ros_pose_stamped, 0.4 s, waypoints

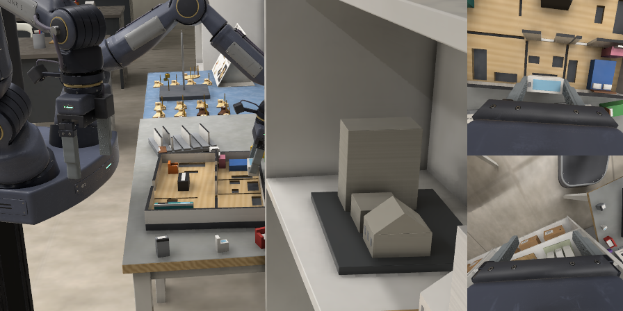R 386 -431 338, 0 0 -100, 0 100 0, 110. L 512 261 91, -29 -8 -95, -27 96 0, 67. Base. Camera 888 -1392 709, -24 91 -33, 97 25 -2
right_pose: {position: {x: 0.3859, y: -0.4305, z: 0.3379}, orientation: {x: 0.000, y: -1.000, z: 0.000, w: 0.001}}
right_gripper: {position: 0.1100}
left_pose: {position: {x: 0.5124, y: 0.2606, z: 0.0906}, orientation: {x: 0.136, y: -0.979, z: 0.021, w: 0.153}}
left_gripper: {position: 0.0668}
base: {forward: 0.0000, left: 0.0000, turn_left: 0.000}

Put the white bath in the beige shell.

right_pose: {position: {x: 0.3859, y: -0.4303, z: 0.3380}, orientation: {x: 0.000, y: -1.000, z: 0.000, w: 0.000}}
left_pose: {position: {x: 0.5123, y: 0.2600, z: 0.0669}, orientation: {x: 0.131, y: -0.979, z: 0.024, w: 0.154}}
left_gripper: {position: 0.0568}
base: {forward: -0.0002, left: -0.0001, turn_left: 0.000}
